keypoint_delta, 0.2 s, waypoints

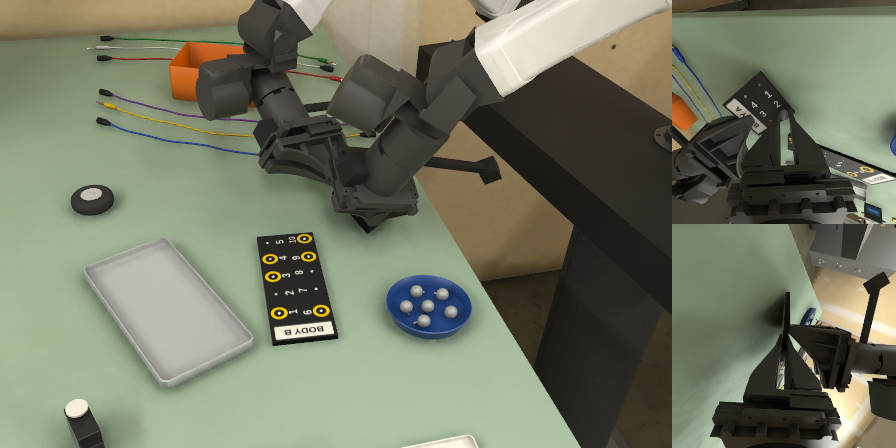R 37 529 782, 47 49 -73, 40 -86 -32, 5. L 65 538 731, -40 86 32, 24 43 -87, 13. Camera 563, 2 60 80, 100 -3 0

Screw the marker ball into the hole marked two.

R502499499499497500495506503 L499500500480489505523511497
